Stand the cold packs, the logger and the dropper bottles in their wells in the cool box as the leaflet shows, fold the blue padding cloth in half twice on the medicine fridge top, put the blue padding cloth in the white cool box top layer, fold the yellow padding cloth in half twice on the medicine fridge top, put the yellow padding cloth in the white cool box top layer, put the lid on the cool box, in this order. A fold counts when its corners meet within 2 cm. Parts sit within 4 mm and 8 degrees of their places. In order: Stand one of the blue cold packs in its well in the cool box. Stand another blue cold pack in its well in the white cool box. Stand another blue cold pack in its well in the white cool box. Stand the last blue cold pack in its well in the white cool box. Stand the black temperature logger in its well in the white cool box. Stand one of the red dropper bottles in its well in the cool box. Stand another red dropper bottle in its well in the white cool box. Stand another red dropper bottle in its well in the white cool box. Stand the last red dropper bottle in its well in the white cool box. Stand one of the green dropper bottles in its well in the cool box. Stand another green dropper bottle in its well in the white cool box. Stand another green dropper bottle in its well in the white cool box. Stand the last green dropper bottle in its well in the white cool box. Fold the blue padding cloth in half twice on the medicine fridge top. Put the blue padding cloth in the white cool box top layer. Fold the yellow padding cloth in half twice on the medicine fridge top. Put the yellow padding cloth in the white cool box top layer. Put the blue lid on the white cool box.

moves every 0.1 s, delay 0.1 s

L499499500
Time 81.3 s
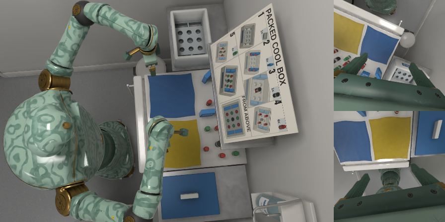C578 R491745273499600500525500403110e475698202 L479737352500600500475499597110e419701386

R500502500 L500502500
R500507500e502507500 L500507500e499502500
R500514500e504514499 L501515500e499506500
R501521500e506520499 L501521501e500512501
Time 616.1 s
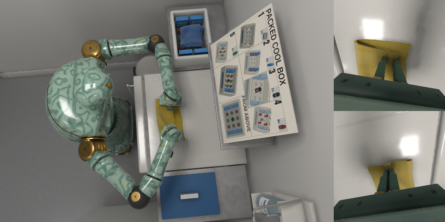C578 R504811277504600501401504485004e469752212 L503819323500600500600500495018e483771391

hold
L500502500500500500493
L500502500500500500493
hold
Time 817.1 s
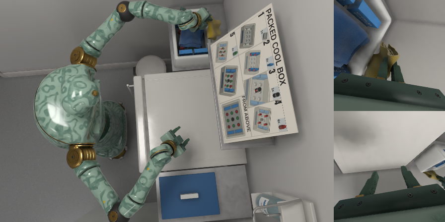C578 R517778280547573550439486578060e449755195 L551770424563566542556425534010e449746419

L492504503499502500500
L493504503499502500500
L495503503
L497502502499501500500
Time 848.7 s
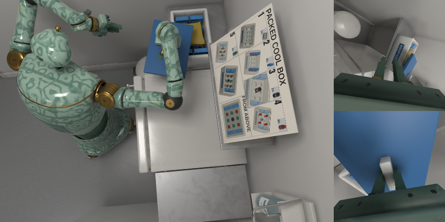C578 R500770387504598520401500516022e504756315 L437773414572565524562424520020e336742439

R516499518501496500500
R517499518501496500500
R517499518500496499500
R517499518500496499500
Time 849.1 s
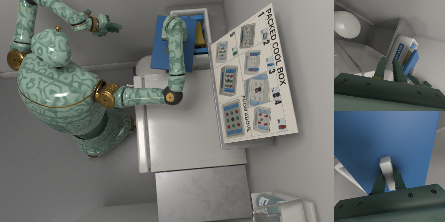C578 R507770394502598521401500510022e503753320 L437773414572565524562424520020e336742439

R516499518501496499500
R517499518501496500500
R517499518500495500500
R517499518500495500500
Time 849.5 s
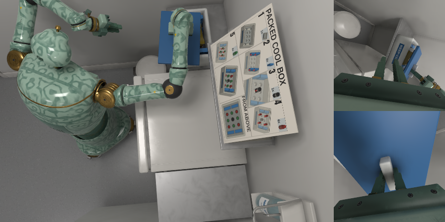C578 R514770402501598521400500504022e503751328 L437773414572565524562424520020e336742439

R516500517500496499500
R517501517501496499500
R518503516501496500500
R518505515500496500500
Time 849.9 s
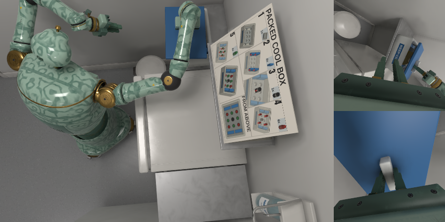C578 R521771410499598521400500497022e501748336 L437773414572565524562424520020e336742439

R517506512500497499500
R514506510500497499500
R510505506
R506502504
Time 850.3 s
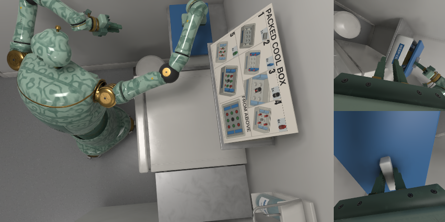C578 R528774416498598521400500492022e499748344 L437773414572565524562424520020e336742439

R503500501
hold
hold
hold
hold
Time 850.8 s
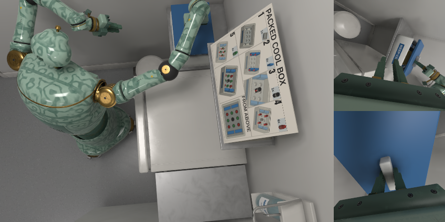C578 R530775417498598521400500491022e499748346 L437773414572565524562424520020e336742439

R499498500
hold
hold
R499498499
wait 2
R499499499501499500500
R498500499
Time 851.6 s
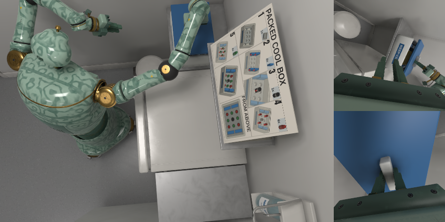C578 R530775418498598521400500491022e499748347 L437773414572565524562424520020e336742439

R498501499
R498502499
R498503499
R498504499
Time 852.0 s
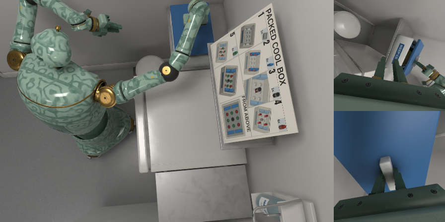C578 R529776417498598521400500491022e499749345 L437773414572565524562424520020e336742439

R499504499
R499504499
R499504499
R499505499
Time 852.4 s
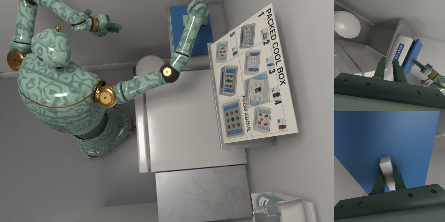C578 R529778417498598521400500490022e500750344 L437773414572565524562424520020e336742439

R499504500
R499503500
R499503499
R500503499
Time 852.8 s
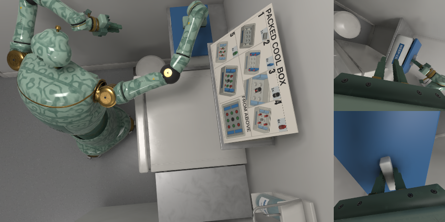C578 R529781418498598521400500491022e501751344 L437773414572565524562424520020e336742439

R500502499
R499501500
R499501499
R499502499
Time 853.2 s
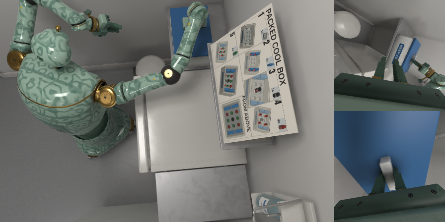C578 R529783417498598521400500491022e501752343 L437773414572565524562424520020e336742439

R499502499
R499502500
R499498500
hold
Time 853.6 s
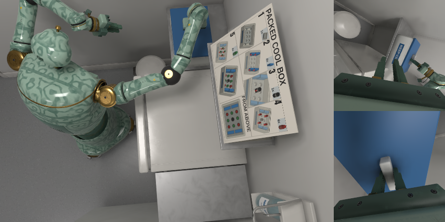C578 R529783417498598522400500491022e501753343 L437773414572565524562424520020e336742439

hold
R499498499
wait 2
R498500499
R498502500
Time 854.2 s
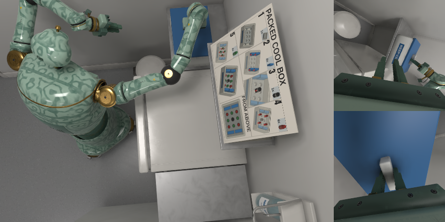C578 R529783418498598521400500491022e501753343 L437773414572565524562424520020e336742439

R498505500
R498505500
R498506500
hold
R498507500
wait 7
R498508500
R499510500
R499512500
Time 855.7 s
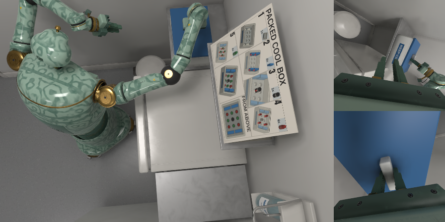C578 R529783417498598522400500491022e501753343 L437773414572565524562424520020e336742439

R500513500
R500514500
R501514500
R501515500
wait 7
R500505500
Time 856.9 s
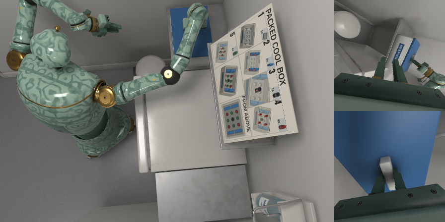C578 R529783417497597522400500490022e501753343 L437773414572565524562424520020e336742439

R500509500499500500510
R499508500499500500508
R497506499499500500523
R497505499
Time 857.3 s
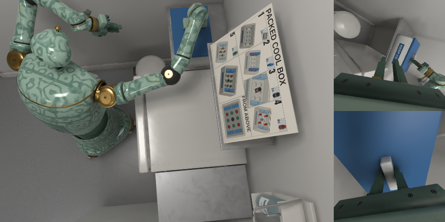C578 R530783418498597522400500490028e501753343 L437773414572565524562424520020e336742439

R496504500499500501522
R497501500
R498498500
R500491500
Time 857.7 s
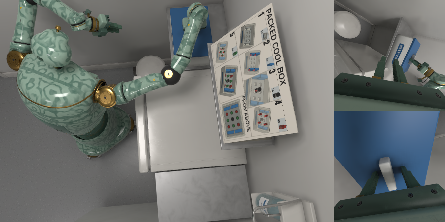C578 R529783417497598521400499490060e501753343 L437773414572565524562424520020e336742439

R500485500
R499483500
R498483499
R494481495500501500500
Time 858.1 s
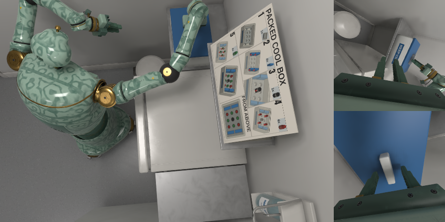C578 R529778418498598522400500490060e500750345 L437773414572565524562424520020e336742439

R489479491500502500500
R484485485501503500500
R480493481502504500500
R479498478502504500500
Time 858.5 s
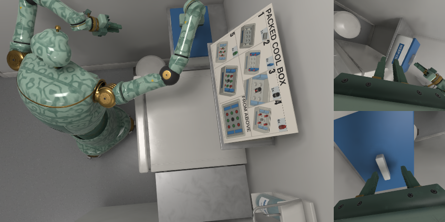C578 R525771414498598522400500493060e500747341 L437773414572565524562424520020e336742439

R479498478501504500500
R478498478501504500500
R478498478501504501500
R478498477501504501500
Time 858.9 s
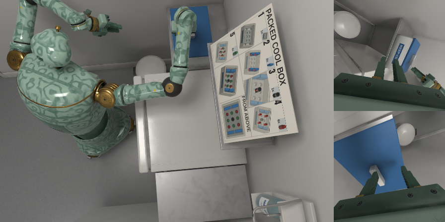C578 R515770404501597525400501500060e503751328 L437773414572565524562424520020e336742439

R478498477501504501500
R478498478501504500500
R478498478501504500500
R478499478501504501500
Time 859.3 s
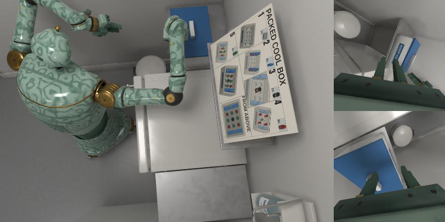C578 R506769394503596527400501506060e504755319 L437773414572565524562424520020e336742439

R478499478501504501500
R478498478501504500500
R478498478501504500500
R480498480501504501500
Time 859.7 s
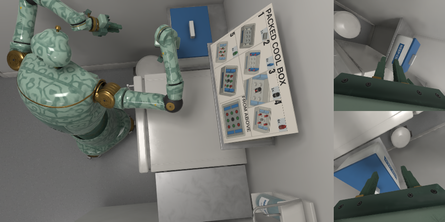C578 R497769385505596529401501512060e504759312 L437773414572565524562424520020e336742439

R483498482501504501500
R488499487
R492499491500501500500
R495500496
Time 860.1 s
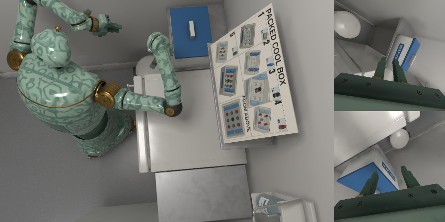C578 R492768379506595530401501516060e503761308 L437773414572565524562424520020e336742439

hold
hold
R500499499
hold
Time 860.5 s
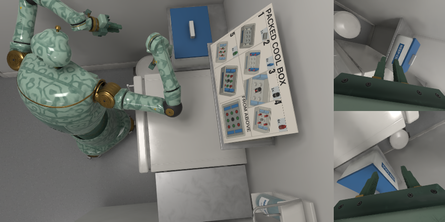C578 R491768378506595530401501517060e503762307 L437773414572565524562424520020e336742439

hold
hold
hold
hold
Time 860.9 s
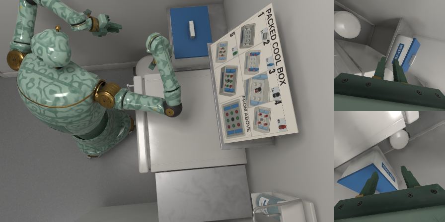C578 R491768378506595530401501516060e503762307 L437773414572565524562424520020e336742439

R500500500
hold
hold
hold
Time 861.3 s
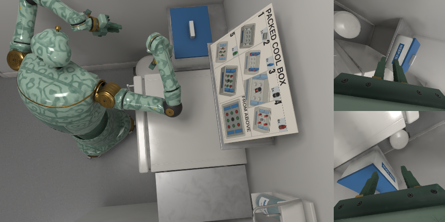C578 R491768378506595529401501516060e503762307 L437773414572565524562424520020e336742439

done
